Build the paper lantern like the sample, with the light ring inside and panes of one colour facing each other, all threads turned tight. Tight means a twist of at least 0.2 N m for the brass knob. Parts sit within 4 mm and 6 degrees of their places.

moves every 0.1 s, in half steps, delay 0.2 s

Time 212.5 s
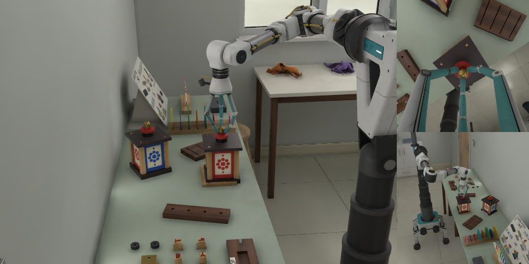C524 R517668636500600500591500542023t500482700i516509700m484509700e599578675

R504496497500652500500m501499499
R502496498502654500500
R502496498502654500500i497500499
R504498497500654500500
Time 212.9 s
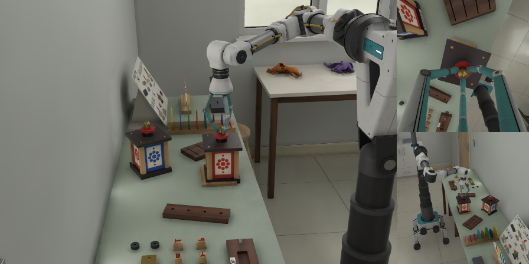C524 R518669636500600499599500483023t500482699i516509700m484509700e599578675

R502496498500654500500t500502500
R502498498500656500500m501499500
R502498498500656500500
R501498496500656500500
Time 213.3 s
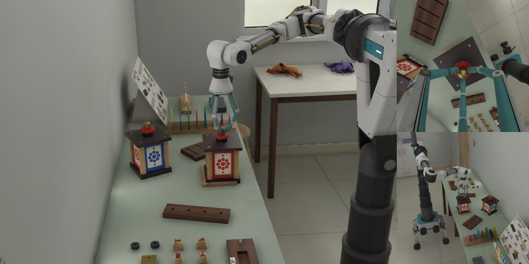C524 R518668636500600500555500416022t500482699i515509699m484509700e599578675

R501496496500654500500i497499500m502498500e500492502
R502496498500654500500t500502499
R504496497500656500500
R504498497500656500500m502499499
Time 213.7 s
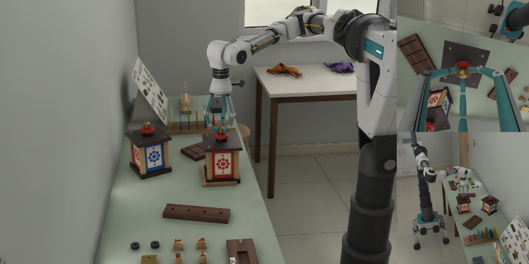C524 R517669636500600500465500406022t500482700i515509699m485509700e599578675

R502498498500656500500
R502498498500654500500m502498499
R502498498500654500500i497499499
R504496497500656500500m501497499
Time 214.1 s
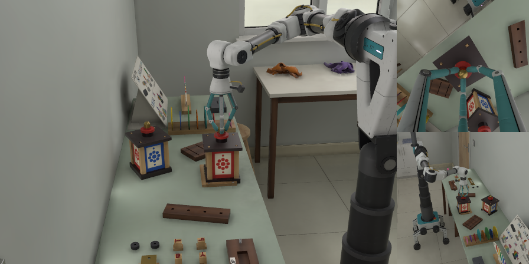C524 R518668636500600500412500453022t500483699i515508700m485510700e599577675

R502496498500656500500
R502498498500656500500m501496499
R502498498500656500500
R504498497500654500500i497499499
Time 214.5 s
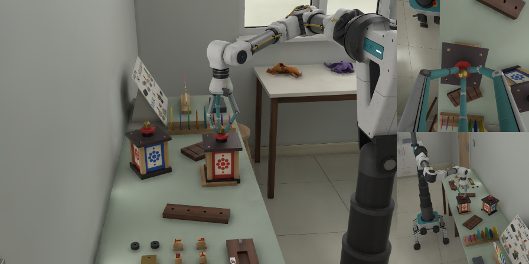C524 R517668636500600500410500543022t500483699i515509700m485510700e599577675

R504496497500654500500t500503500m502496499
R502496498500654500500
R502496498500656500500m503498499
R502498498500648500500
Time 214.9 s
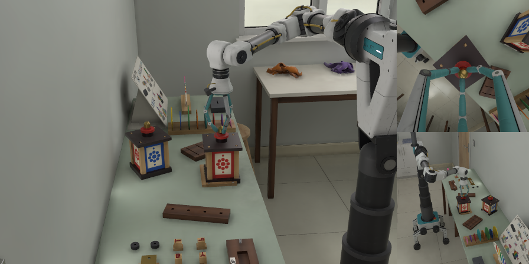C524 R518669636500600500461500592022t500483699i515509700m484508700e599578675

R502498498500610500500t500502499m503499499
hold
Ri496499498m503499499
R502496500500510500500
